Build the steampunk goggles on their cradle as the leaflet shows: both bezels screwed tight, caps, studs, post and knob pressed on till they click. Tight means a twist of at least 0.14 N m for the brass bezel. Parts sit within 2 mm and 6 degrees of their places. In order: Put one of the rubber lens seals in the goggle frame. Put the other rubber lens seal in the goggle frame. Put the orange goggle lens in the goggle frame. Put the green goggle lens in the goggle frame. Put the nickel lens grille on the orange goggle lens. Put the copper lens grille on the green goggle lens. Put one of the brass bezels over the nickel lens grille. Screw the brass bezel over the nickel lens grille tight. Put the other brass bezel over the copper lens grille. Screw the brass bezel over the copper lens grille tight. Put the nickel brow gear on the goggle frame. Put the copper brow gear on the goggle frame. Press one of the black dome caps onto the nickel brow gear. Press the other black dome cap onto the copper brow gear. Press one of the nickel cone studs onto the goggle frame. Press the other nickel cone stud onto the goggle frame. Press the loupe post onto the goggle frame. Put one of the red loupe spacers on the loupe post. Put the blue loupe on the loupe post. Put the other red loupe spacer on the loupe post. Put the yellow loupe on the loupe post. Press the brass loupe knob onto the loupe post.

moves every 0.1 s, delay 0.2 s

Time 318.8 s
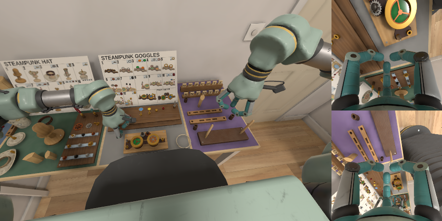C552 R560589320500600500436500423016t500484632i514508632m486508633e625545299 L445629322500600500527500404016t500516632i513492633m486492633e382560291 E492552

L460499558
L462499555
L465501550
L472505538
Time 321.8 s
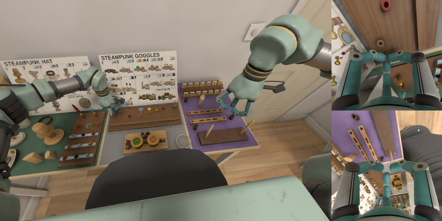C552 R560589320500600500436500423016t500484632i514508632m486508633e626545299 L424640355500600500529500404006t500511632i510495633m491495633e389563296 E492552

hold
L500496499
L500491499
L500485499
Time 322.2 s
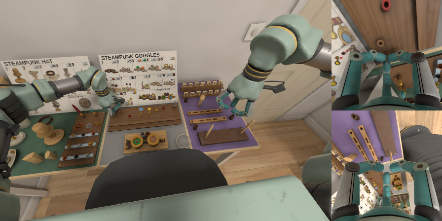C552 R560589320500600500436500423016t500484632i514508632m486508633e626545299 L424640355500600500529500404006t500511632i510495633m491495633e389563296 E492552

L500481499
L502476495
L505470490500498500500
L512470477500494500500e490489492
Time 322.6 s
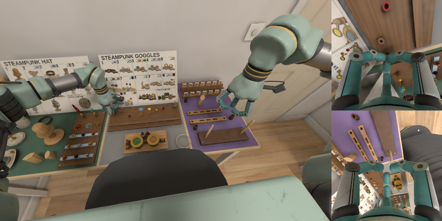C552 R560589320500600500436500423016t500484632i514508632m486508633e626545299 L424636355500600500529500404006t500511632i510495633m491495633e388560296 E492552

L521476462500491500500
L528486448500488499500
L532493440500487499500
L533497437499486500500t500494495i489505492m510506492
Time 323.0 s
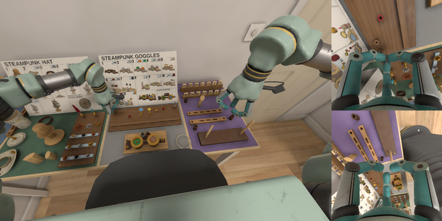C552 R560590320500600500436500423016t500484632i514508632m486508633e626545299 L428628347499600500535501406006t500511632i510495633m491495633e385557294 E492552

L534498436499486500500
L535499436499486500500t500493494i488505490m511507491
L535499436500486500500t500494496i490504492m509506493
L534501438500486499500
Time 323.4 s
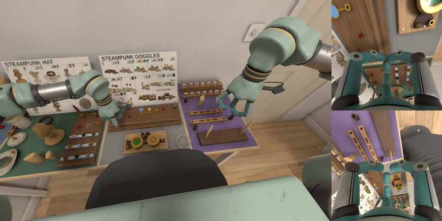C552 R560590320500600500436500423016t500484632i514508632m486508633e626545299 L439628328499600500549501413006t500511632i510495633m491495633e381558290 E492552

L531504443500487499500
L525510454499489499500
L516515469
L509516483
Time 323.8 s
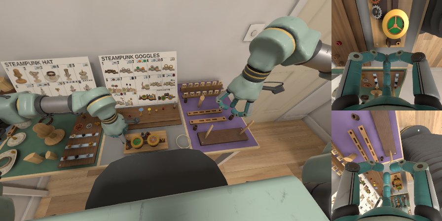C552 R560590320500600500436500423016t500484632i514508632m486508633e625545299 L452629307500600501563501422006t500511632i510495633m491495633e383564292 E492552

L503511492
hold
hold
hold
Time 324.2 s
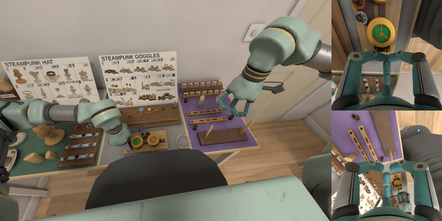C552 R560590320500600500436500423016t500484632i514508632m486508633e625545299 L454633303500600500565500424006t500511632i510495633m491495633e385568292 E492552

L499505499t500493495i488505491m511506492
L498510499t500490492i485507487m514508488
L498514499i484507487m515509487
L499513499
hold
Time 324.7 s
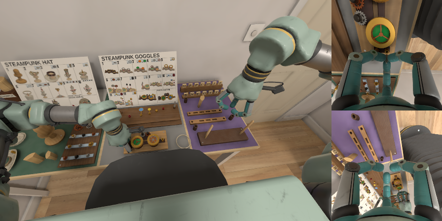C552 R560590320500600500436500423016t500484632i514508632m486508633e625545299 L454635303500600500565500424006t500511632i510495633m491495633e385569292 E492552

L500504499
hold
hold
hold
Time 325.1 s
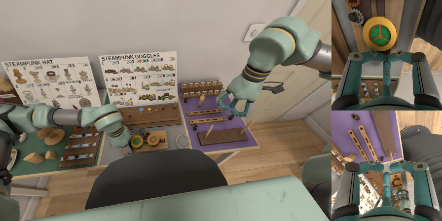C552 R560590320500600500436500423016t500484632i514508632m486508633e626545299 L454638303500600500565500424006t500511632i510495633m491495633e385571291 E492552

L499502499
L499505499
L499507499
L499507499
Lt500489492i483508486m516509487
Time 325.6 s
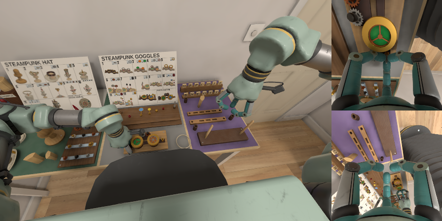C552 R560590320500600500436500423016t500484632i514508632m486508633e625545299 L454639303500600500565500424006t500511632i510495633m491495633e385572291 E492552

L499505499t500488491i481509484m518510485
Lt500486490i479509482m519511483
Lt500485489i478510481m520512482
hold
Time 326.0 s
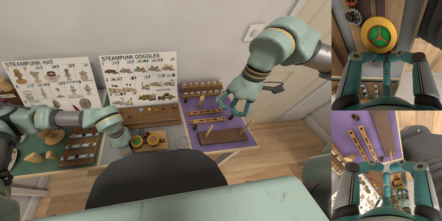C552 R560590321500600500436500423016t500484632i514508632m486508633e625545299 L453640303500600500565500424006t500511632i510495632m491495632e385572291 E492552

hold
L499500499
L499497499
L499496499
hold
Lt500489491i482508484m516510486
L500497498t500490492i483507486m515509487
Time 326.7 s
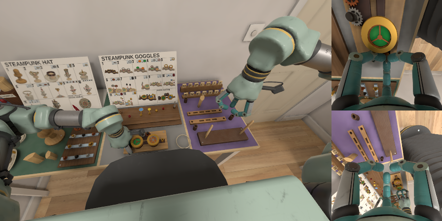C552 R560590321500600500436500423016t500484632i514508632m486508633e625545299 L453640303500600500565500424006t500511632i510495633m491495633e385572291 E492552

hold
hold
hold
L500500499
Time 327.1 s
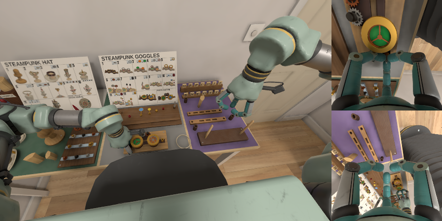C552 R560590320500600500436500423016t500484632i514508632m486508633e625545299 L454639303500600500565500424006t500511632i510495633m491495633e385571291 E492552

L500501499
hold
hold
L499500499
hold
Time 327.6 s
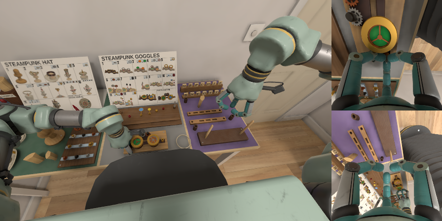C552 R560590320500600500436500423016t500484632i514508632m486508633e626545299 L454640303500600500565500424006t500511632i510495633m491495633e385572291 E492552

hold
R494499503t500498500i502501500m499501500 Lt500495496i491503493m508505494
R488500509500501500500 L500498499t500500501i499500500m501500500
R478505520500503500500 L500492499t500502500i501499500m499499500
R469510529500506500500 L500483499500499500500t500503500i503498500m497498500e499494502
R460515537500508500500 L499468499501498500500t500504500i504498500m496498500
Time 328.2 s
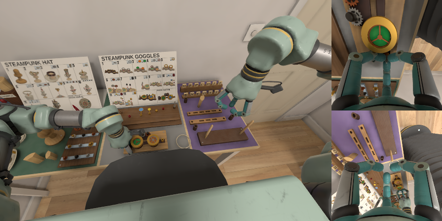C552 R559590322500600500436500423018t500483632i515508632m486508633e624545300 L453640303500600500565500424006t500511632i510495633m491495633e385572291 E492552

R455518542501510500500 L499456499501497500500t500503500i503498500m496498500
R452519545501512500500 L499443499500495500500
R451520545501512500500 L499436499500493500500
R451520546501512500500 L494433498500491500500
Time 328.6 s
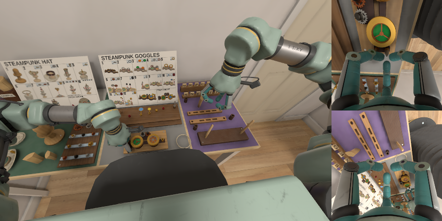C552 R548594332500600499431499428019t500482632i515509632m485509633e613547312 L454631303500600500566500425014t500515633i513493633m488493633e384567292 E492552

R451520546501512500500 L487434497500490500500
R451520546501512500500 L473442495499490500500
R452521545501512500500 L459452494499491500500
R453525544501512500500 L446465493499491500500
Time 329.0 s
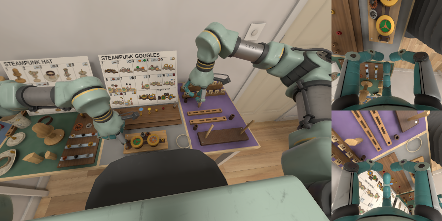C552 R532601347500600499421500438019t500482632i515509632m485509633e597551323 L452611302500600501573500431016t500515633i514492633m486492633e383554292 E492552

R457530540501512500500 L438475492500491500500
R468539529501512500500 L434482491500490501500
R481545518501511500500 L434485491500491501500
R493543508 L434485491500492501500
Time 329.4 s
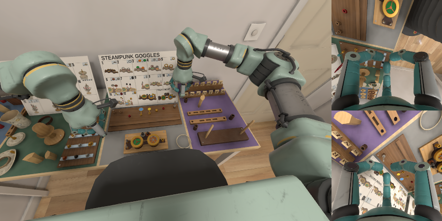C552 R516609362500600499414500449019t500482632i515509632m485509633e579555330 L437597301500600500579500439016t500515633i514492633m486492633e371545277 E492552

R499534503501504501500 L435485491
R501520500 L439486492500497501500
L444488492
R501502499 L455490494
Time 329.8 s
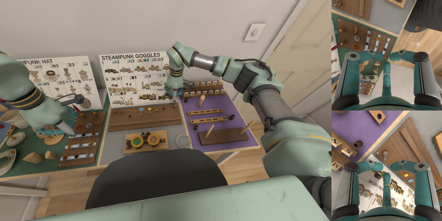C552 R511623367501600499409500458019t500482632i515509632m485509633e572564331 L415593298500600500585500447016t500515633i514492633m486492633e361543255 E492552

L467492495
L482495497
hold
hold
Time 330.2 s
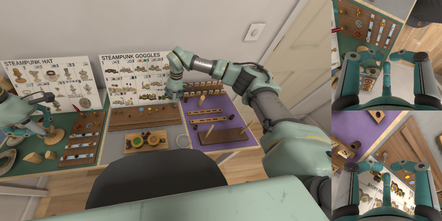C552 R511625367500600500409500458019t500482632i515509632m485509633e573566331 L399590296500600500585500448016t500515633i514492633m486492633e357544241 E492552

L500498499
R501499499
hold
hold
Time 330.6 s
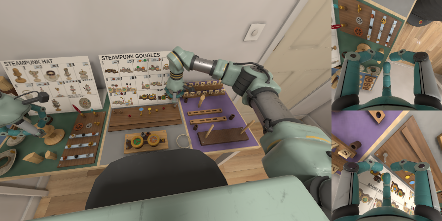C552 R511625367500600500409500458019t500482632i515509632m485509633e572566331 L396589296500600500585500448016t500515633i514492633m486492633e357544239 E492552

hold
hold
R503499499 L504498500
hold
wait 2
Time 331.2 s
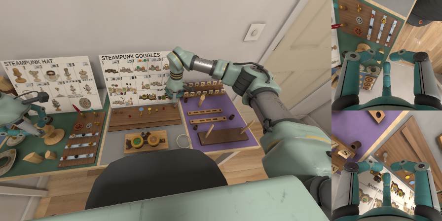C552 R512625367500600500409500459019t500482632i515509632m485509633e573566331 L397589296499600500585501448016t500515633i514492633m486492633e357544240 E492552

hold
R504506499
R506515499
R506527499
R504535499
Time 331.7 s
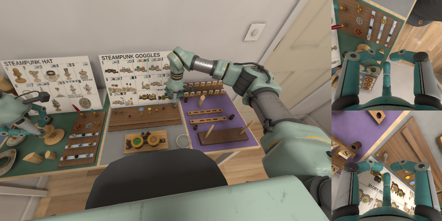C552 R512626367500600500409500458019t500482632i515509632m485509633e573567331 L397589296499600500585500448016t500515633i514492633m486492633e357544240 E492552

R502534499
R501528499
R501517499
hold
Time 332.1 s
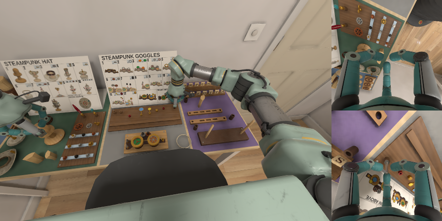C552 R513637367500600500409500459019t500482632i515509632m485509633e573574329 L397589296499600500585500448016t500515633i514492633m486492633e357544240 E492552

hold
hold
hold
Rt500505500i496498500m504497500
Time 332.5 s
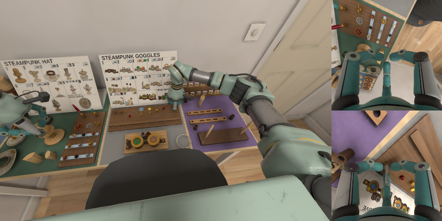C552 R513640367500600500409500458019t500482632i515509632m485509633e573575329 L397589296499600500585500448016t500515633i514492633m486492633e357544240 E492552

hold
Rt500505500i496498500m504497500
Rt500504500i496498500m505497500
Rt500504500i496498500m505498500
Rt500504500i496497500m505498499
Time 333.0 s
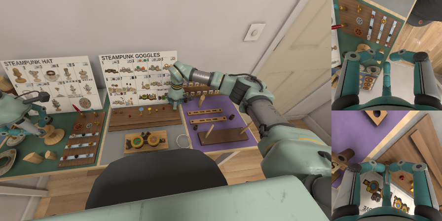C552 R513640367500600500409500458010t500487632i512507632m489506633e573575329 L397589296499600500585500448016t500515633i514492633m486492633e357544240 E492552

Rt500504500i496497500m505497499
Rt500501499i498499498m503498498
Rt500504496i493496494m507496494
Rt500508493i488493489m512493489
Rt500509493i488493489m513493488
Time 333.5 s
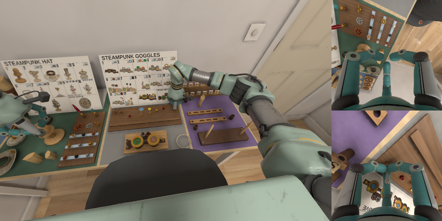C552 R513640367500600500409500458002t500491633i509505633m493504634e573575329 L397589296499600500585500448016t500515633i514492633m486492633e357544240 E492552

Ri488493490m512493490
R501496499t500508495
R501490499i488494491
R501484498
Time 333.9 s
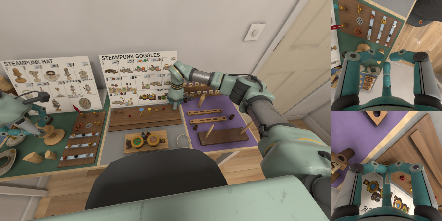C552 R513640367500600500409500458001t500492631i508505631m493504632e573575329 L397589296499600500585500448016t500515633i514492633m486492633e357544240 E492552

R501480498
R499476491
R495471482500501500500
R490472465500502500500
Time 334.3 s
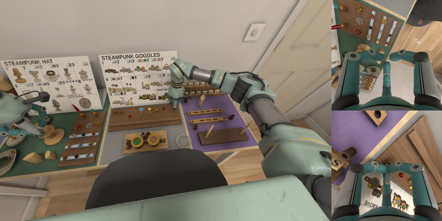C552 R513637367500600500409500459001t500492631i508505632m493504632e573573329 L397589296499600500585500448016t500515633i514492633m486492633e357544240 E492552

R485480449500504500500
R481490436500504500500
R479496429499505500500
R478499427499504500500e488516499
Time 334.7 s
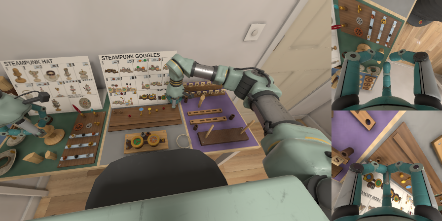C552 R510629358500600500408500460001t500492631i508505632m493504632e575570330 L397589296499600500585500448016t500515633i514492633m486492633e357544240 E492552

R478499427499504500500e483519499
R479500428500504500500
R480500432500504500500
R484503442500504500500
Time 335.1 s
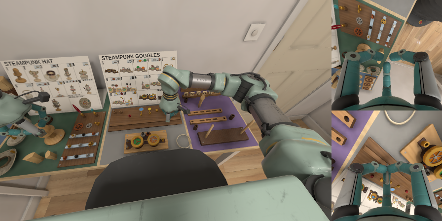C552 R503628335500600500406500465001t500492631i508505632m493504632e573574329 L397589296499600500585500448016t500515633i514492633m486492633e357544240 E492552

R488507457
R493509473
hold
R500503494499500500500
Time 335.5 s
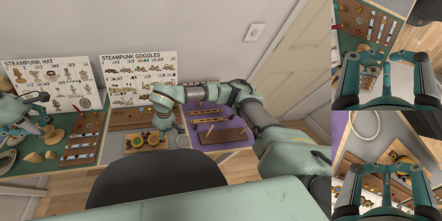C552 R498629316500600501405500469001t500492631i508505632m493504632e566580329 L397589296500600500585500448016t500515633i514492633m486492633e357544240 E492552

hold
hold
hold
R500504499t500509493i486492488m514492488
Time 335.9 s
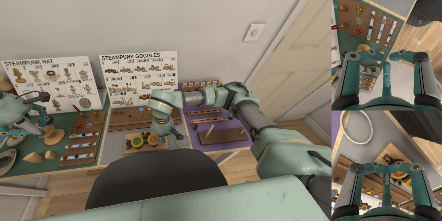C552 R497631312500600500405500469001t500492631i508505632m493504632e564582329 L397589296499600500585500448016t500515633i514492633m486492633e357544240 E492552

R500508498t500513490i482490483m518490483
R500512498i481489482m519489482
R501511499
hold
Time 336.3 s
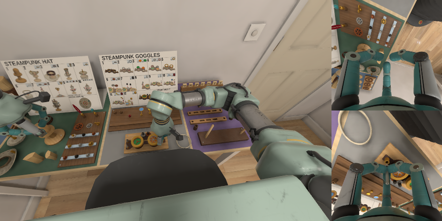C552 R497633312500600500405500469001t500492631i508505632m493504632e564583328 L397589296499600500585500448016t500515633i514492633m486492633e357544240 E492552

hold
R501500499
hold
hold
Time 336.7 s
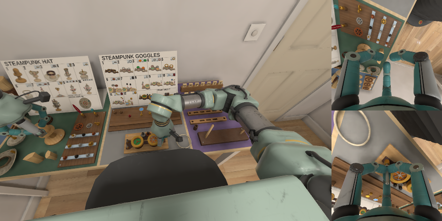C552 R496636312500600500405500469001t500492631i508505632m494504632e564585328 L397589296499600500585500448016t500515633i514492633m486492633e357544240 E492552

R501504499
R501508499
R501511499
R501510499e501503499
R501507499
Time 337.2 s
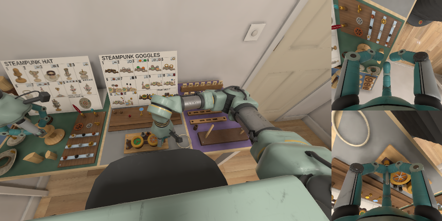C552 R496638312500600500405500469001t500492631i508505632m494504632e564586327 L397589296499600500585500448016t500515633i514492633m486492633e357544240 E492552

hold
hold
hold
R501501499
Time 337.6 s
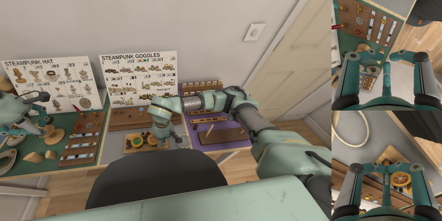C552 R496638313500600500405500469001t500492631i508504631m493504632e564585328 L397589296499600500585501448016t500515633i514492633m486492633e357544241 E492552

R501496499
hold
R501496499
hold
hold
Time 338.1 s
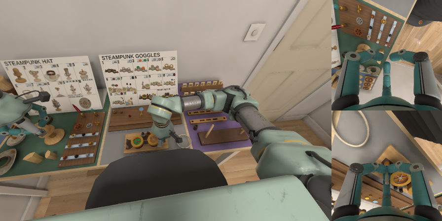C552 R496638312500600500405500469001t500492631i508504632m494504632e565585327 L397589296500600500585500448016t500515633i514492633m486492633e357544240 E492552

hold
hold
R501500499
R501501499
hold
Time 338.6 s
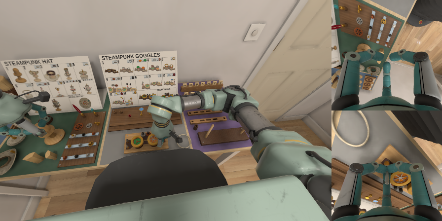C552 R496637312500600500405500469001t500492631i508504632m494504632e564585328 L397589296499600500585501448016t500515633i514492633m486492633e357544240 E492552

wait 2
Rt500511492i485492487m515492487
Rt500504497i494497496m506497496
Rt500499500i501500500m499500500
Rt500498500i502501500m498501500
Rt500496500i503502500m497502500
Rt500496500i503502500m497502500
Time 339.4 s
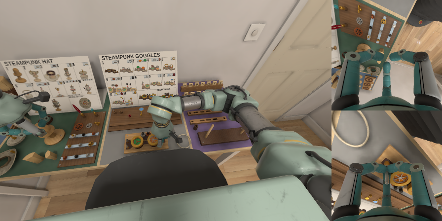C552 R496638312500600500405500469003t500491632i509505632m493504632e564585327 L397589296499600500585500448016t500515633i514492633m486492633e357544240 E492552

Rt500495500i504503500m494504500
Rt500497501i503502501
Rt500498501
hold
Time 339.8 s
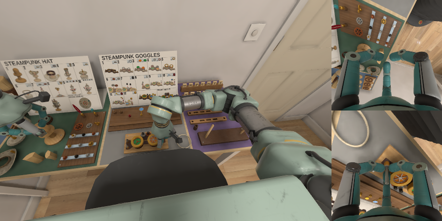C552 R496638312500600500405500469013t500485632i513508632m488507632e564585328 L397589296499600500585500448016t500515633i514492633m486492633e357544240 E492552

R501498500m499501501
R501492500m499501501
R501483500
R501469500
R501458504
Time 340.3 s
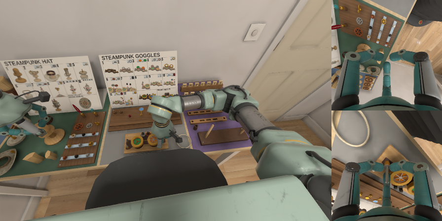C552 R496637312500600500405500469016t500484633i514508633m486508632e564585328 L397589296499600500585500448016t500515633i514492633m486492633e357544240 E492552

R501457520m501500500
R500464537500501500500
R500477553
R500488562
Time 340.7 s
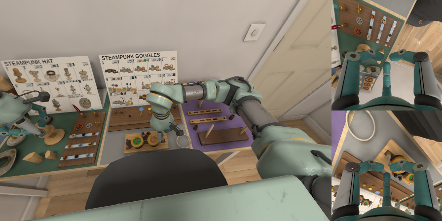C552 R496625316500600500405500469016t500484633i514508633m486508633e564577330 L397589296499600500585500448016t500515633i514492633m486492633e357544240 E492552

R501495566
R501498567
R500499567501501501500
R500500566
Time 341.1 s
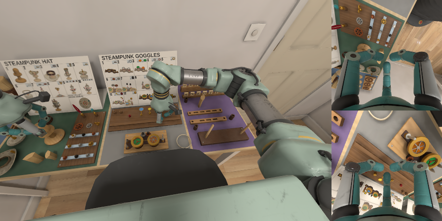C552 R496621335501600499405500470016t500484633i514508633m486508633e565570332 L397589296499600500585501448016t500515633i514492633m486492633e357544240 E492552

R500509562
R501521555501501500500
R501535538
R501543520
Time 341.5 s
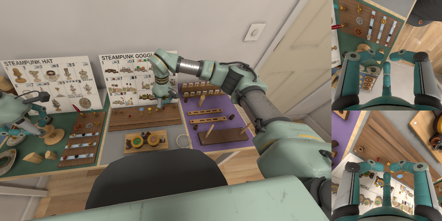C552 R495622357500600499404500471016t500484633i514508633m486508633e562566333 L397589296499600500585501448016t500515633i514492633m486492633e357544240 E492552

R501541507
R501533501
R501519499
hold
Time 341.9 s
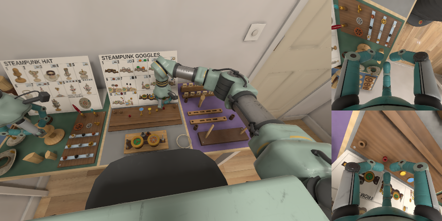C552 R495635364500600499404500472016t500484633i514508633m486508633e558572332 L397589296499600500585500448016t500515633i514492633m486492633e357544240 E492552

R501502499
hold
hold
hold
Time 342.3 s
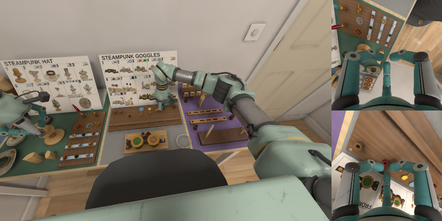C552 R495639365500600500404500472016t500484633i514508633m486508633e557575331 L397589296499600500585501448016t500515633i514492633m486492633e357544240 E492552

R504504499t500498500i502501500m498500500
R506510500
R506515500
R504516500
R502511499
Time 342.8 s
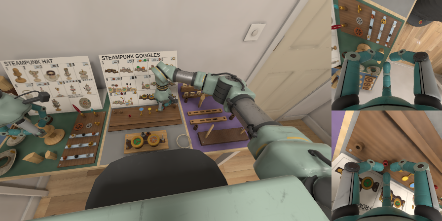C552 R496641365500600500404500472018t500483633i515509633m485508633e558576331 L397589296499600500585500448016t500515633i514492633m486492633e357544240 E492552

hold
hold
hold
hold
